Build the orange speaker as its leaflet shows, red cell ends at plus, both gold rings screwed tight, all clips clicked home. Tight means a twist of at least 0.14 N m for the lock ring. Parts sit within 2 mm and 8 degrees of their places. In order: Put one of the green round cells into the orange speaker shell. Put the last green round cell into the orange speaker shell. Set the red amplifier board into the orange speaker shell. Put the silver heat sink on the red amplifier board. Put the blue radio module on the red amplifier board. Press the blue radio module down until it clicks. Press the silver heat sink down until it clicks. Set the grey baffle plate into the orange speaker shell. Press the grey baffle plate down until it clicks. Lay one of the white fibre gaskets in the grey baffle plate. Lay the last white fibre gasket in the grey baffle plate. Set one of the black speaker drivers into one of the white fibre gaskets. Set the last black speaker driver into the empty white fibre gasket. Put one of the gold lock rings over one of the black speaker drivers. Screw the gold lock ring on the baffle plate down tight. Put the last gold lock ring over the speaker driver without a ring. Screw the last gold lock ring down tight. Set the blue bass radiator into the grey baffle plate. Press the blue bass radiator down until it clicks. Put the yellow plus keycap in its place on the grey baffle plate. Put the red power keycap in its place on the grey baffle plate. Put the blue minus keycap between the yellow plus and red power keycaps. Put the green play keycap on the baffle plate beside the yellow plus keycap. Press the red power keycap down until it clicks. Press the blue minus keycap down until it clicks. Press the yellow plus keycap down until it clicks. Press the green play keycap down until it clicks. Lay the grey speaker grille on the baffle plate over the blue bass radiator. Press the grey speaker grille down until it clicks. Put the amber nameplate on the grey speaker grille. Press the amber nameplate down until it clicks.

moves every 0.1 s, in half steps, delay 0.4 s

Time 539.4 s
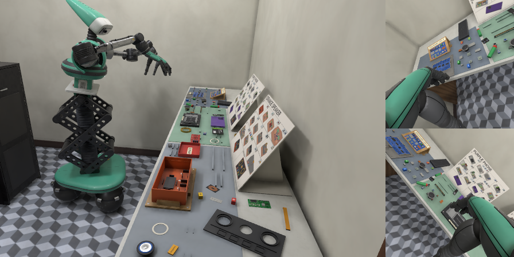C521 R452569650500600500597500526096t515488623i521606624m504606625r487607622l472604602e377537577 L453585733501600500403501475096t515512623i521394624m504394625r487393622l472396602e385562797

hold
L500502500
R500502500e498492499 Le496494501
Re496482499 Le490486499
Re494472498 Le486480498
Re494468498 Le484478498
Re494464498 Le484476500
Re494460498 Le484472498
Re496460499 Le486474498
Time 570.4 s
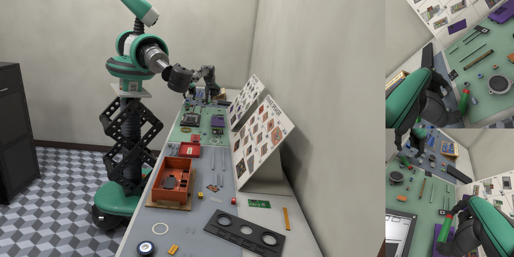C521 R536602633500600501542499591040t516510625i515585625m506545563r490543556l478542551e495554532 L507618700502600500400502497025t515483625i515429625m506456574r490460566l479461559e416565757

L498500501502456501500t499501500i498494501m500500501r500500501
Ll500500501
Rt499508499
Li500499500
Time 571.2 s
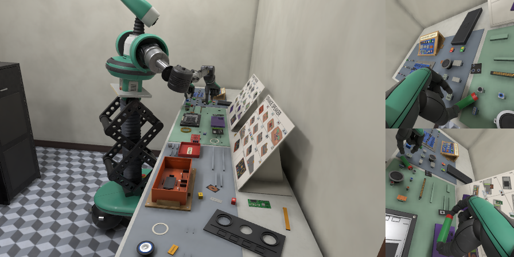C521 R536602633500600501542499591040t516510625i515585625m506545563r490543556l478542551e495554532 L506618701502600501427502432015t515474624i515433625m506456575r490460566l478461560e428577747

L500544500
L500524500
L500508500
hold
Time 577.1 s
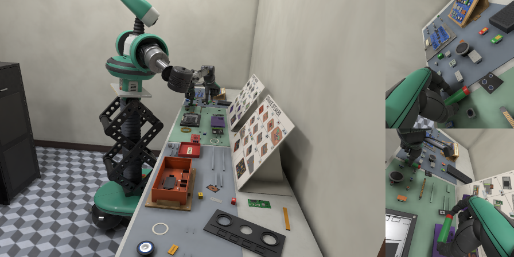C521 R536602633500600501542499591040t515510624i515584625m506545563r490543556l478542551e495554532 L511630702500600501491501400010t515470624i516437625m507455563r490457556l478458551e452567738

L498490499m500501506r500501504l500501503
L500468500t500501500m500500506r500502507l501502506e504484507
L500452500i499499500m500500502r500501504e509466511
L501448498m500500502r500499503l500500503e513456512
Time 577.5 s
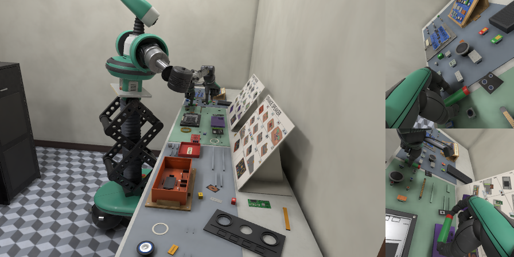C521 R536602633500600501542499591040t515510624i515584625m506545563r490543556l478542551e495554532 L511630702500600501491501400013t515473624i516435625m507455563r490457556l478458551e452567738

L500456500m500500502r500500502l500500502e512460509
L500476500l500500502e507478506
Lm500500502
Lm500500502r500501501
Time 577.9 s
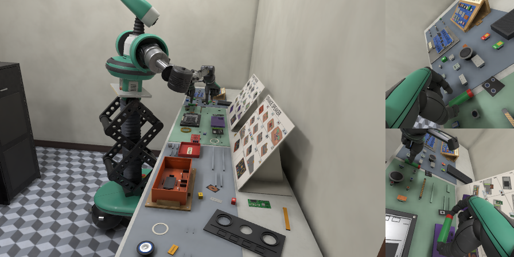C521 R536602633500600501542499591040t515510624i515584625m506545563r490543556l478542551e495554532 L511623702500600501492501400015t515474624i515433625m507456569r490459562l479461557e453564740

Lr500501501
L500498500500510500500t500505500i500495500m499500502r500501502e498486506
L502498499500536500500t500511500i500490500e492462521
L504498501498560499500t500516500i500485500m500500502
L502498501498570499500t500518500i500483500m500500501e469462539
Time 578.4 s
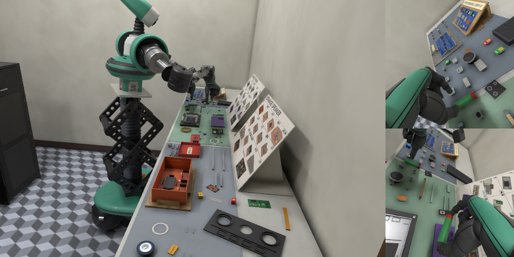C521 R536602633500600501542499591040t515510624i515584625m506545563r490543556l478542551e495554532 L511619702500600501492501400015t515474624i515432625m507456571r490459564l479461559e455558741

L502498501500572500500t500517500i500483500
L504498501500572500500i500489500
L506498502498572499500
L504498501498572499500
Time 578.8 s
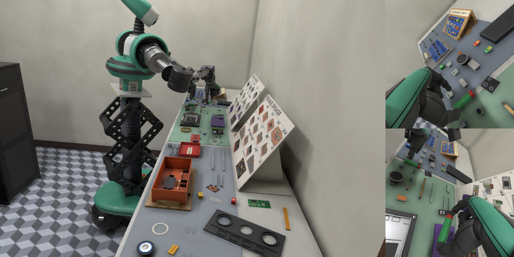C521 R536602633500600501542499591040t515510624i515584625m506545563r490543556l478542551e495554532 L511619702500600502475502403025t515480624i515425625m506456573r490460566l479461559e453553744

L504496501499572498500
L504498501499570498500
L504498499498570499500e452476522
L504498501500572500500
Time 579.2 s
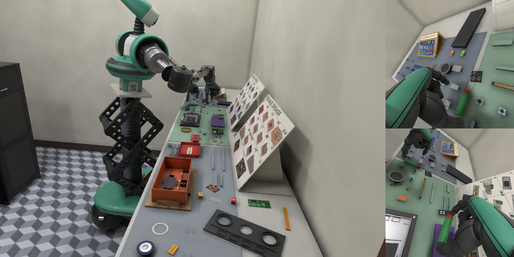C521 R536602633500600501542499591040t515510624i515584625m506545563r490543556l478542551e495554532 L512619702500600501425501434053t515500624i515406626m506456574r490460566l479461559e444547752

L506496502499560498500
L504498501498534499500
hold
hold
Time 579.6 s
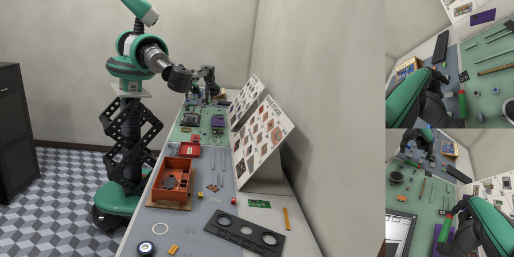C521 R536602633500600501542499591040t515510624i515584625m506545563r490543556l478542551e495554532 L513618702501600500402501480054t515500624i515406626m506456574r490460566l479461559e433543758

hold
L496530501
L491558502500500500500e505522497
L492562500
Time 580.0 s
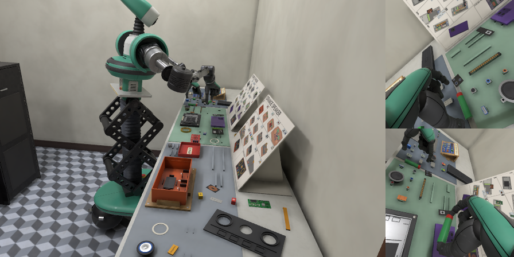C521 R536602633500600501542499591040t515510624i515584625m506545563r490543556l478542551e495554532 L514618702501600500400501509054t515500624i515406626m506456574r490460566l479461559e430540760

L498546501
L500526500
hold
hold
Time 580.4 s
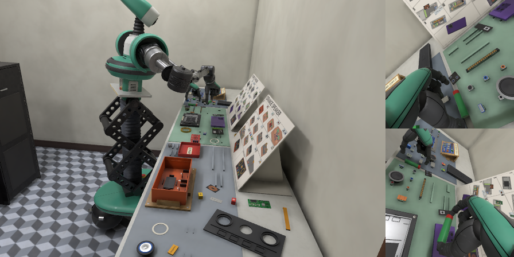C521 R536602633500600501542499591040t515510624i515584625m506545563r490543556l478542551e495554532 L513624702501600500400501509054t515500624i515406626m506456574r490460566l479461559e430543759

hold
hold
Lt500496500i500502500
Lt500494500i500504500
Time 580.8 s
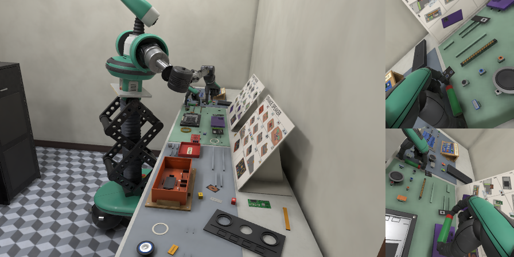C521 R536602633500600501542499591040t515510624i515584625m506545563r490543556l478542551e495554532 L512630702501600500400501509054t515500624i515406626m506456574r490460566l479461559e431546759

Lt500494500i500504500
Lt500494500i500504500
Lt500494500i500504500
Lt500495500i500504500
Lt500495500i500504500
Lt500499500i500501500
Lt500494500i500506500m500500499r500500498l500500499
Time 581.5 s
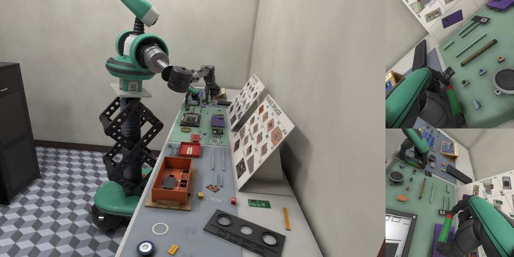C521 R536602633500600501542499591040t515510624i515584625m506545563r490543556l478542551e495554532 L512630702501600500400501509046t515494624i515411625m506456574r490460566l479461559e431546759

Lt501491500i501509500m500500497r500500497l501500497
L500498500
L500492500i501509500m500500497r500500497
L500484500m500500497r500500497l500500498
L500464500m500500497l500500498
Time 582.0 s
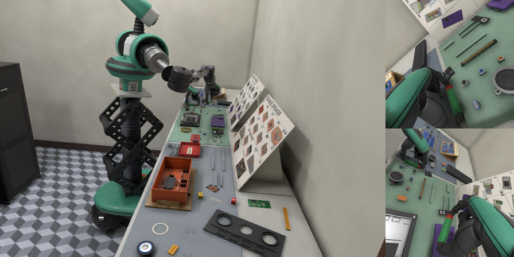C521 R536602633500600501542499591040t515510624i515584625m506545563r490543556l478542551e495554532 L512630702501600500400501509041t515490624i515413625m506456574r490460566l479461559e431546759

L497448503500502500500m500500497r500500497l500500498
L479436523500506500500m500500497r500500497l500499498
L459434545500510500500e426454521
L444438561499514502500m500500497r500499498l500499498
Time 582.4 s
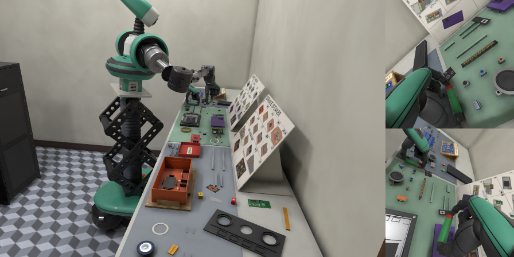C521 R536602633500600501542499591040t515510624i515584625m506545563r490543556l478542551e495554532 L512629702501600500400501509040t515490624i515414625m506456570r491460562l479461556e431545759

L438446568499514502500
L440452567499514502500
L444456559499514502500t500491499m500499498r499499499l500499499
L453462551499512502500
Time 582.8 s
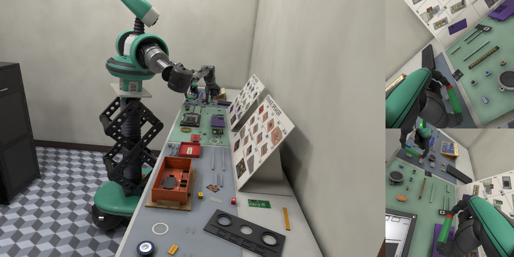C521 R536602633500600501542499591040t515510624i515584625m506545563r490543556l478542551e495554532 L508617707501600500401501512040t515490624i515414625m506456566r491460559l479460553e422538762

L464472540499508502500
L479484523r500499499
L494494509500502500500
hold
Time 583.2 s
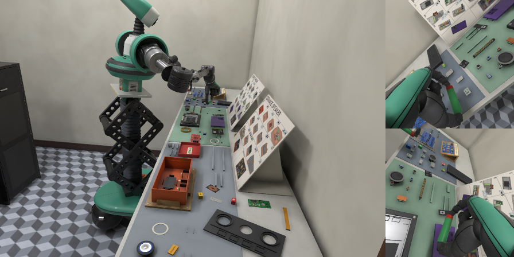C521 R536602633500600501542499591040t515510624i515584625m506545563r490543556l478542551e495554532 L496606721501600500402501522040t515490624i515414625m506456564r491459558l479459552e399535763

hold
R497502526500532500500 Lr500499499
R498506553500564500500
R498504570501580498500
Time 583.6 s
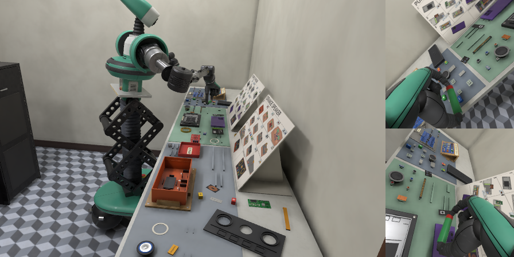C521 R536602633500600501542499591040t515510624i515584625m506545563r490543556l478542551e495554532 L491602726500600500403500526040t515489624i515414625m506455563r490458557l478458551e390535762

R499504570499582498500
R498502570501582498500
R498502570501582498500e526576642
R496502569498582499500e521556651
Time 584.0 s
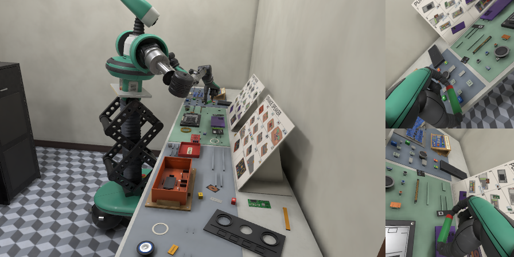C521 R536603638499600501560500580040t515510624i515584625m506545563r490543556l478542551e497563537 L492602726500600500403500526040t515489624i515414625m506455563r490458556l478458551e390535762

R496502567498580499500e513540649
R495502557500564500500e518510615
R494502544501546498500e564442563
R498502531500538500500e592388534
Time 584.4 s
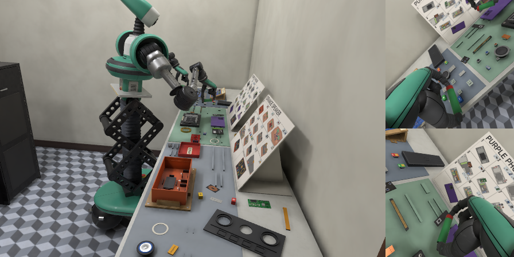C521 R536604652499600501594500533040t515510624i515584625m506545563r490543556l478542551e503583562 L492602726500600500403500526040t515489624i515414625m506455563r490457556l478458551e390535762

R504502522498538499500e581380537
R502502532499544502500e560384562
R499502549501558502500e543386595
R501500544500556500500e521414589
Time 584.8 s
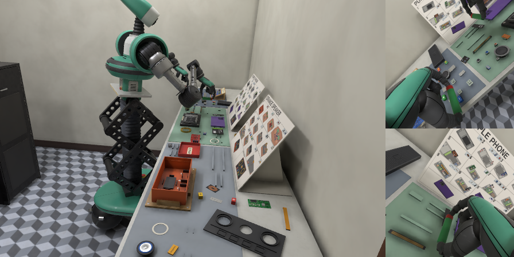C521 R535605665500600501599500487040t515509624i515584625m506545563r490543556l478542551e510583585 L492603727500600500403500526040t515489624i515414625m506455563r490457556l478458551e390535762

R502498523500532500500e505460549
hold
hold
hold
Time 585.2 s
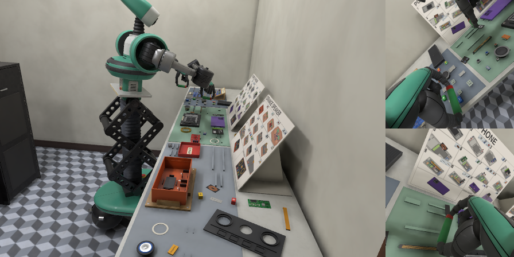C521 R535606672500600501589501455040t515510624i515584625m506545563r490543556l478542551e523559598 L492602726500600500403500526040t515489624i515414625m506455563r490457556l478458551e390535762

hold
B500499499
B499495494
B496487483
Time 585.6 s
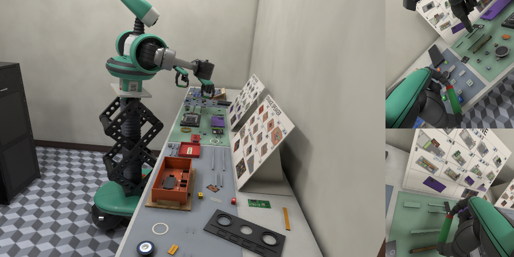C521 R535606674500600501582501443040t515510624i515584625m506545563r490543556l478542551e524554604 L492602726500600500403500526040t515489624i515414625m506455563r490457556l478458551e390535762

B493477470
B490468457
R501498490 B488460448
L500498494502500501500 B485454440
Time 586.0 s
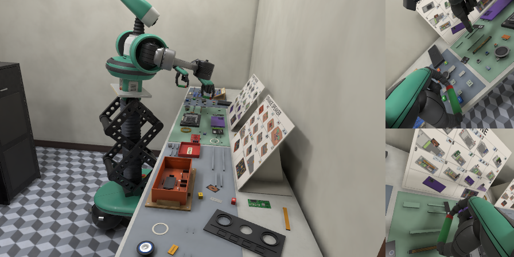C521 R536606674500600500582501443040t515510624i515584625m506545563r490543556l478542551e524554603 L492603726500600500404500526040t515489624i515414625m506455563r490457556l478458551e391535761

L499498498 B484451434
B483449431
B483449431
B483450433
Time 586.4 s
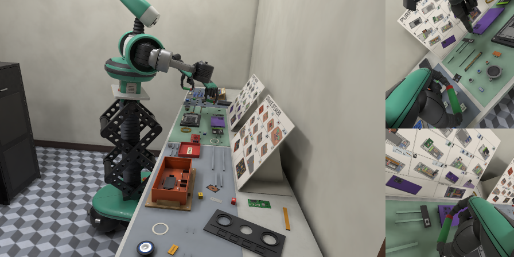C521 R541606647500600500575501434040t515510624i515584625m506545563r490543556l478542551e521554579 L504603704500600500407500537040t515489624i515414625m506455563r490457556l478458551e407535751

B484453437
B486458444
B489465454
B492474465
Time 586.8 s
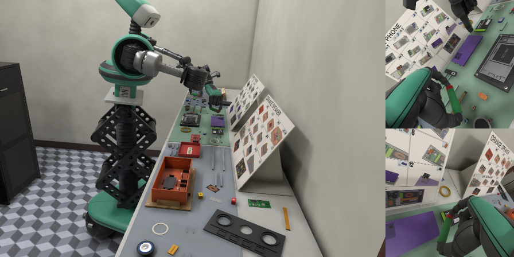C521 R543606607500600501562501422040t515510624i515584625m506545563r490543556l478542551e510554538 L516603670500600500415500553040t515489624i515414625m506455563r490457556l478458551e432535729

B495483477
B498492488
B502493491
B505486482
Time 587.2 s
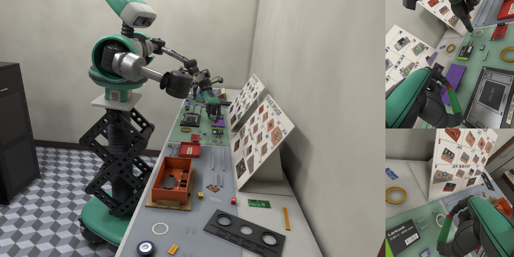C521 R536606562500600501546501411040t515510624i515584625m506545563r490543556l478542551e494554506 L522602629500600501427500568040t515489624i515414625m506455563r490457556l478458551e449535708

B507474466
B509462452
B510453441
B511446433
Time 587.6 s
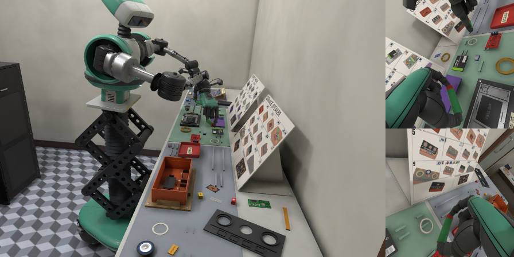C521 R534606552500600501542501409040t515510624i515584625m506545563r490543556l478542551e489554497 L523602619500600500430500571040t515489624i515414625m506455563r490457556l478458551e454535701

B512443427
B513442425
B512443426
B511446430
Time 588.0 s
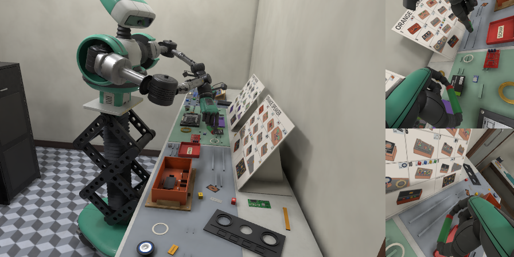C521 R533606529500600500532500405040t515510624i515584625m506545563r490543556l478542551e480554474 L529603597500600500438500578040t515489624i515414625m506455563r490457556l478458551e472535681

B510452437
B509460448
B507470461
B505482476
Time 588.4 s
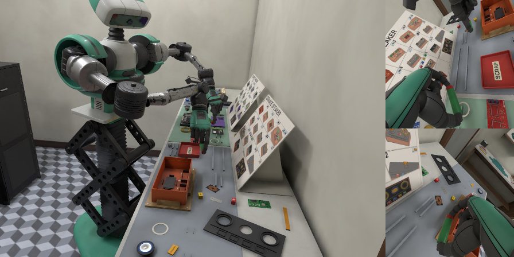C521 R520606475500600501509501400040t515510624i515584625m506545563r490543556l478542551e458554439 L532603542500600500458500591040t515489624i515414625m506455563r490457556l478458551e495535642

hold
hold
hold
hold
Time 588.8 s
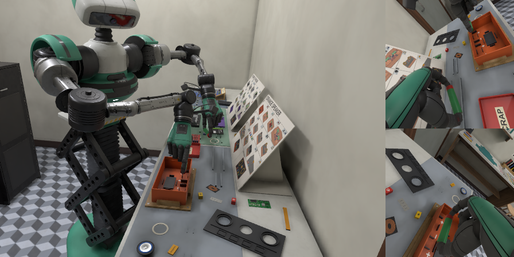C521 R504606442501600501493501400040t515510624i515584625m506545563r490543556l478542551e438554416 L526602505500600501473499596040t515489624i515414625m506455563r490457556l478458551e506535611

hold
R497504495501500496500
R498524493498500479500e483498485
R498548491496502462500e466504474
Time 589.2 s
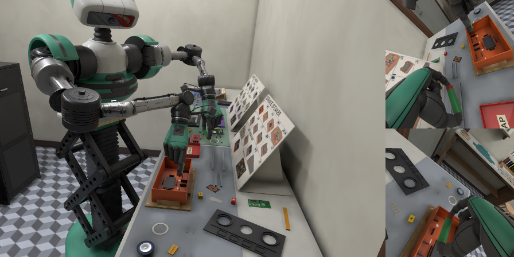C521 R503606440500600501491501400040t515510624i515584625m506545563r490543556l478542551e436554414 L526603504500600500475500597040t515489624i515414625m506455563r490457556l478458551e507535608

R497556489496502455500e457516474
R494554490496502460500e457536482
R496546493498502470500
R497536495499502481500
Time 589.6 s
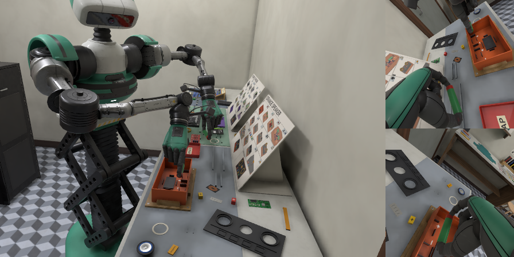C521 R503608439506600500491501400040t515510624i515584625m506545563r490543556l478542551e434554413 L526603503500600500475500597040t515489624i515414625m506455563r490457556l478458551e507535608

R501518498
R500506500501500496500
hold
hold
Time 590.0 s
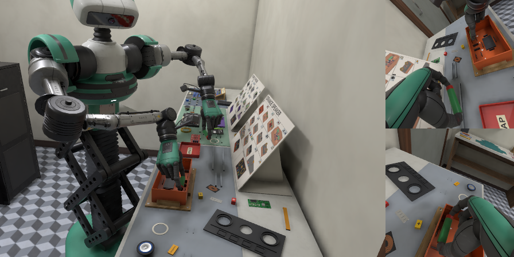C521 R503619437534594497490501401040t515510624i515584625m506545563r490543556l478542551e426559409 L526603503500600500475500597040t515489624i515414625m506455563r490457556l478458551e507536608

R499500502499498502500
R501502504497496503500
R501506504
R501510502
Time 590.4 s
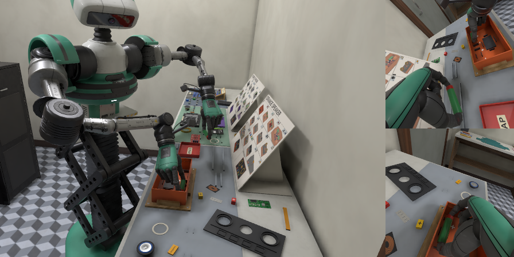C521 R503622437538592497489501401040t515510624i515584625m506545563r490543556l478542551e425561409 L526602503500600500475500597040t515489624i515414625m506455563r490457556l478458551e507535608

R499514502
R499514502
R498512499
R500506500
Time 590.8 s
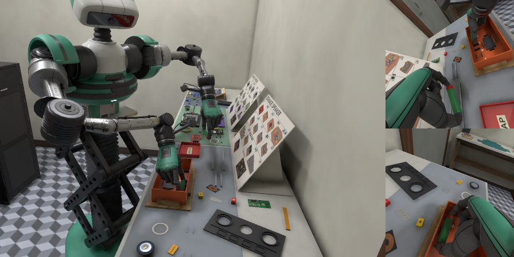C521 R503622437537593497491500400040t515510624i515584625m506545563r490543556l478542551e426561410 L526603503500600500475500597040t515489624i515414625m506455563r490457556l478458551e507535608

hold
hold
R499498498
R499496496
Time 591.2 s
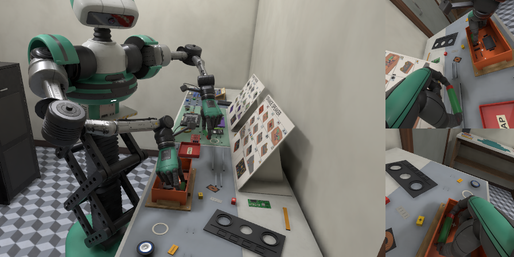C521 R503625437537593496491500400041t515509624i515585625m506545563r490543556l478542551e426562410 L526602503500600500475500597040t515489624i515414625m506455563r490457556l478458551e507535608

hold
hold
hold
R501496502502498501500
